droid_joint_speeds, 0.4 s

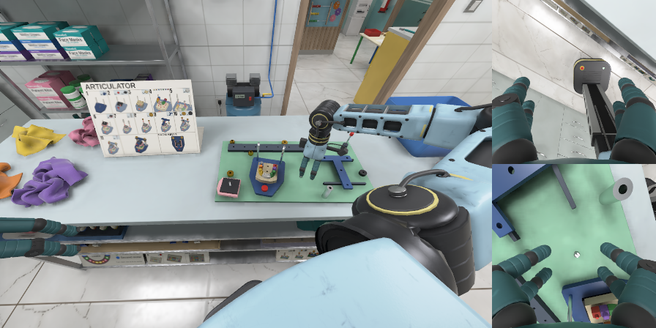R joints 49 101 -67 116 -93 76 78, 326 -464 72, -8 -5 -100, -49 87 0, 60, tips 18 -35 120, 19 41 126, -19 41 126, -19 -39 124. L joints 125 65 -100 128 -65 98 -27, 350 216 275, 0 0 -100, 0 -100 0, 112, tips 19 66 131, 19 -66 131, -19 -66 131, -19 66 131. Torso joints 738. Base. Head -33 50. Camera 117 -43 574, 54 -35 -76, -55 -84 0

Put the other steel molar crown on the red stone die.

[-0.01, 0.05, -0.04, 0.04, 0.02, -0.17, -0.33, 0.75, 0.000, 0.026, -0.010, 0.000, -0.032, -0.021, 0.000, -0.030, -0.021, 0.000, 0.026, -0.015, 0.00, 0.00, 0.00, 0.00, 0.00, 0.00, 0.00, 0.00, 0.000, 0.000, 0.000, 0.000, 0.000, 0.000, 0.000, 0.000, 0.000, 0.000, 0.000, 0.000, 0.000, 0.000, 0.000, 0.000, 0.00, 0.00]
